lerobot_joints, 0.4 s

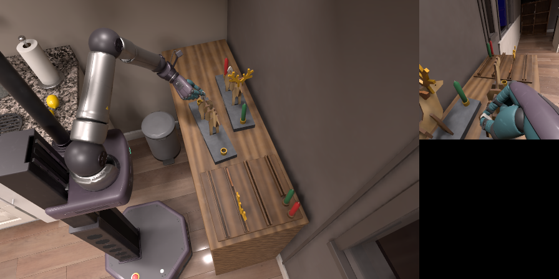R joints -67 62 -8 78 128 -68 16, 478 383 192, 72 8 -69, 10 -99 -2, 0, tips 16 37 124, 17 53 126, 6 45 63, -10 43 56, -22 42 51. Torso joints 876. Base. Camera 364 -481 1142, 8 54 -84, 98 -21 -4
{"j1.pos": -67.5, "j2.pos": 62.4, "j3.pos": -7.9, "j4.pos": 77.6, "j5.pos": 128.4, "j6.pos": -68.0, "j7.pos": 16.5, "grip.pos": 0, "thumb_x.pos": 16.1, "thumb_y.pos": 37.2, "thumb_z.pos": 124.1, "index_x.pos": 17.1, "index_y.pos": 53.4, "index_z.pos": 126.1, "middle_x.pos": 6.5, "middle_y.pos": 44.5, "middle_z.pos": 62.8, "ring_x.pos": -9.9, "ring_y.pos": 42.6, "ring_z.pos": 55.6, "little_x.pos": -21.7, "little_y.pos": 41.7, "little_z.pos": 51.1, "t1.pos": 876.2, "forward.pos": 0.0, "left.pos": 0.0, "turn_left.pos": 0.0}

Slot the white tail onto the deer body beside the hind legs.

{"j1.pos": -67.4, "j2.pos": 63.9, "j3.pos": -7.7, "j4.pos": 77.0, "j5.pos": 128.2, "j6.pos": -67.5, "j7.pos": 17.3, "grip.pos": 0, "thumb_x.pos": 18.1, "thumb_y.pos": 46.1, "thumb_z.pos": 121.2, "index_x.pos": 18.3, "index_y.pos": 43.7, "index_z.pos": 122.8, "middle_x.pos": 6.5, "middle_y.pos": 44.5, "middle_z.pos": 62.7, "ring_x.pos": -10.0, "ring_y.pos": 42.4, "ring_z.pos": 55.6, "little_x.pos": -21.1, "little_y.pos": 40.8, "little_z.pos": 51.8, "t1.pos": 876.2, "forward.pos": 0.0, "left.pos": 0.2, "turn_left.pos": 0.0}
